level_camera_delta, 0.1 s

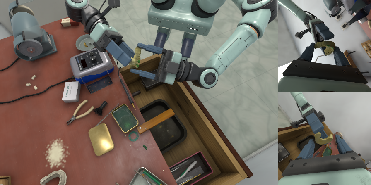R -44 382 301, 69 35 -63, -22 -73 -64, 71. L -20 379 301, -94 -30 14, -29 54 -79, 65. Camera 1343, -4 90 44, 100 4 0

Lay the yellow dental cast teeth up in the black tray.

R474495515500500500500 L513506495503496494498
